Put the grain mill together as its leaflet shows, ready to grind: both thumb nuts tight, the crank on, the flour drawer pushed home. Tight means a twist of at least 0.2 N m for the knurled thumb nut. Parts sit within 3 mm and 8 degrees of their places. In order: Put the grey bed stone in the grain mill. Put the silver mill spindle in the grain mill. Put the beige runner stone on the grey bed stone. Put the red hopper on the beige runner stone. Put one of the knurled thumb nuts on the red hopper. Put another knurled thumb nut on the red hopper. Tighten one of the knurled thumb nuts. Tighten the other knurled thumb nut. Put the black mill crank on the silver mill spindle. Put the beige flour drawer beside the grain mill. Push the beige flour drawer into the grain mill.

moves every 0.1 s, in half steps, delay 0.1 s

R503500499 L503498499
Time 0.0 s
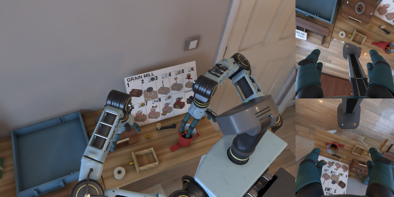C551 R548723402500600500425500434112t519434631i519566631m481566631r481434631e595695455 L474726388500600500575500566112t519566631i519434631m481434631r481566631e455693317

B501500496
B504501487
L503500499 B507502473
B510502460
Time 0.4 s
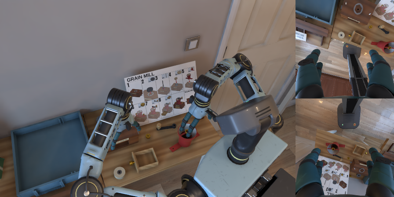C551 R549723403500600500423500436112t519434631i519566631m481566631r481434631e596695455 L475725391500600500577500564112t519566631i519434631m481434631r481566631e454693320

B513502448
B516503439
B519504432
B520503427
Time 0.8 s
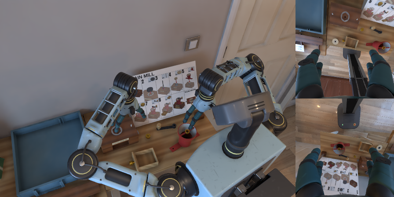C551 R555723411500600500414500449112t519434631i519566631m481566631r481434631e609696455 L480726411500600500586500551112t519566631i519434631m481434631r481566631e448694342

B520503425
B519503426
R505498497 B519503429
B518503434
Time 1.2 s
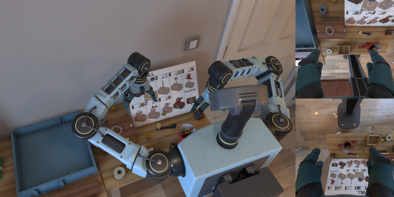C551 R565723420500600500405500470112t519434631i519566631m481566631r481434631e628695451 L492726437500600500595500530112t519566631i519434631m481434631r481566631e446693376

B515503442
B512503452
B509502464
B506501477
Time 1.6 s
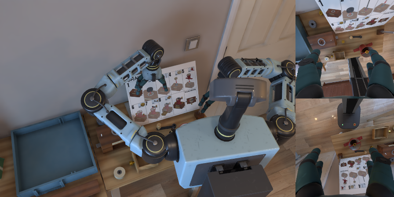C551 R574723425500600500401500486112t519434631i519566631m481566631r481434631e642695445 L505726454500600500599500514112t519566631i519434631m481434631r481566631e450693403

hold
hold
hold
hold
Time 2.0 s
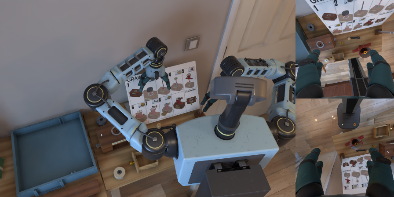C551 R576723426500600500401500488112t519434631i519566631m481566631r481434631e645695443 L507726456500600500599500511112t519566631i519434631m481434631r481566631e451693409

hold
hold
hold
hold
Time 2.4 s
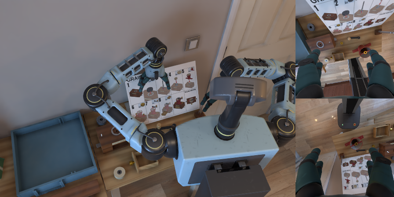C551 R576723426500600500401500488112t519434631i519566631m481566631r481434631e645695443 L507726456500600500599500512112t519566631i519434631m481434631r481566631e451693409

hold
E502500
E518498
E547494
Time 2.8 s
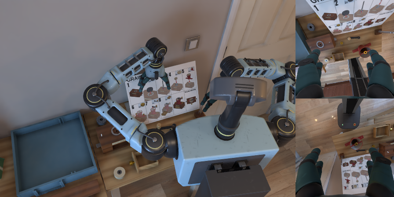C551 R576723426500600500401500488112t519434631i519566631m481566631r481434631e645695443 L507726456500600500599500512112t519566631i519434631m481434631r481566631e451693409

E581489
E606486
E614485
E603487
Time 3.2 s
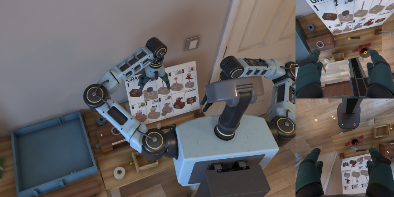C551 R576723426500600500401500488112t519434631i519566631m481566631r481434631e645695443 L507726456500600500599500512112t519566631i519434631m481434631r481566631e451693409

E575490
hold
hold
hold
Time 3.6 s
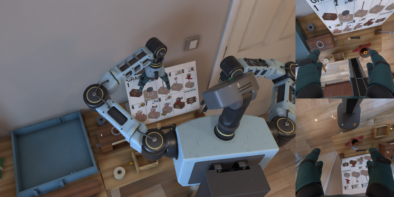C551 R576723426500600500401500488112t519434631i519566631m481566631r481434631e645695443 L507726456500600500599500512112t519566631i519434631m481434631r481566631e451693409

hold
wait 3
L486498500500496500500t500488500i500512500m500512500r500488500
L466498504500490500500
L440498508500482500500t500489500i500511500m500511500r500489500
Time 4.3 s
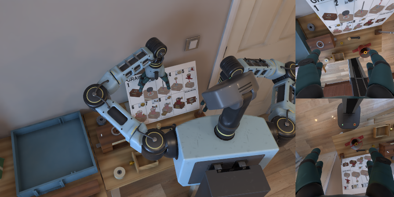C551 R576723426500600500401500488112t519434631i519566631m481566631r481434631e645695443 L507726456500600500599500512111t519564631i519436631m481436631r481564631e451694409

L419500511500476500500t500489499i500510499m500510499r500489499
L396508516500470500500t500490500i500511500m500511500r500489500
L381518518502466501500t500492501i500512501m500512501r500488501
L371532518502462501500t500496500i500503500m500503500r500497500
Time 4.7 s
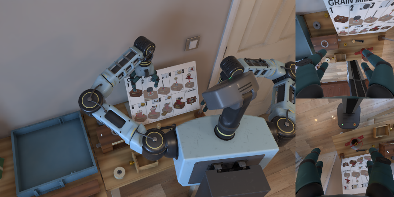C551 R576723426500600500401500488112t519434631i519566631m481566631r481434631e645695443 L493726459501600500597499525081t519548631i519451631m481451631r481549631e446695403

L368544519501460503500t500491500i500513500m500513500r500487500
L373558520501460503500t500479497i500529495m500529495r500471495
L378570518501460503500t500502499i500499499m500499499r500501499
L388582518501460503500t500508500
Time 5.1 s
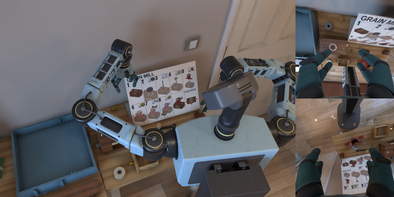C551 R576723426500600500401500488112t519434631i519566631m481566631r481434631e645695443 L470734463501600500588499548055t519536631i519465631m481465631r481535631e441700395

L396594516501458503500i500484501m500484501
L409606515501458503500e497524491
L420616512502458501500e498522496
L432624508503460502500
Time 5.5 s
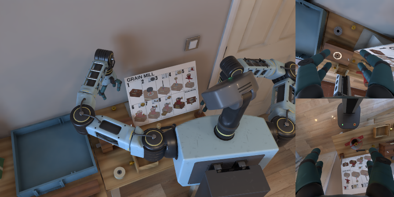C551 R576723426500600500401500488112t519434631i519566631m481566631r481434631e645695443 L450750466501600499573500569070t519543631i519457631m481457631r481543631e440704391

L443630506503460502500
L459634504502460504500
L471634505501460503500
L482622502502464501500
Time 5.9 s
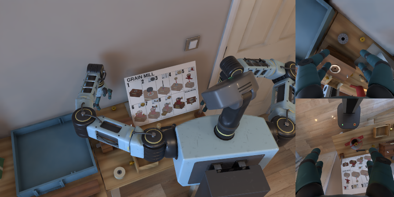C551 R576723426500600500401500488112t519434631i519566631m481566631r481434631e645695443 L439773468501600499553500585071t519544631i519456631m481456631r481544631e440709392

L490606501503470502500
L493584500503476502500
L497562501503482502500
L500536500
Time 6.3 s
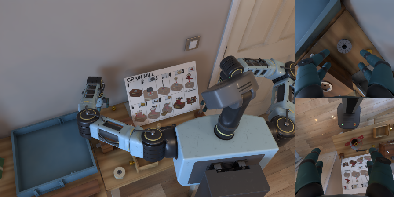C551 R576723426500600500401500488112t519434631i519566631m481566631r481434631e645695443 L436793469500600499536501593071t519544631i519456631m481456631r481544631e442716396

L503514499502496501500
hold
hold
hold
hold
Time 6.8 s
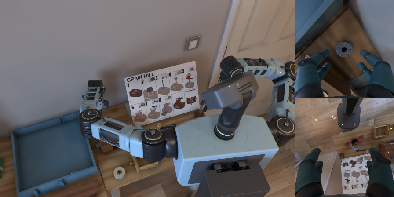C551 R576723426500600500401500488112t519434631i519566631m481566631r481434631e645695443 L435798469500600500531500595071t519544631i519456631m481456631r481544631e443718397

L504498498
L505496496
hold
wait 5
L498514499
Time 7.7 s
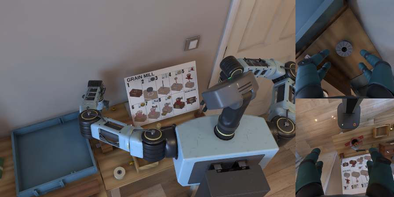C551 R576723426500600500401500488112t519434631i519566631m481566631r481434631e645695443 L436798469500600500531500595071t519544631i519456631m481456631r481544631e443718396

L494532498t500495500i500505500m500505500r500494500
L494552498
L494560498t500495500
L498560499t500497500i500505500m500505500r500495500
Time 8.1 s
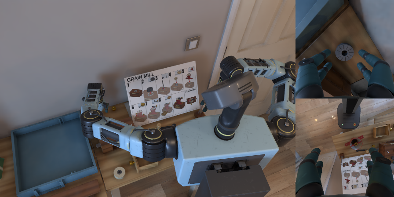C551 R576723426500600500401500488112t519434631i519566631m481566631r481434631e645695443 L435805469500600500531500595064t519540631i519460631m481460631r481539631e444720398

L501552498t500488499i500519498m500519498r500481498
L502532497t500496500i500507500m500507500r500493500
Lt500501500i500498500m500498500r500503500
Lm500492500r500509501
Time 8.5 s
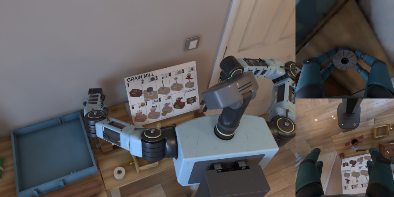C551 R576723426500600500401500488112t519434631i519566631m481566631r481434631e645695443 L434813469500600500531500595045t519532631i519471631m481469631r481529630e447724401

Lt500494500i500505500m500504500r500501501
Lt500488500i500508500m500511500r500500501
Lt500494500i500504500m500505500r500499500
Lt500494498i500511497m500511497r500486497
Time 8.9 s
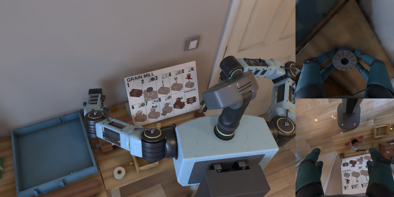C551 R576723426500600500401500488112t519434631i519566631m481566631r481434631e645695443 L434813469500600500531500595041t519529631i519471631m481470631r481534631e447725401

Lt500483494i500528489m500530489r500467489
Lt500471488i500542478m500544478r500454478
Lt500471488i500541478m500545476r500457478
hold
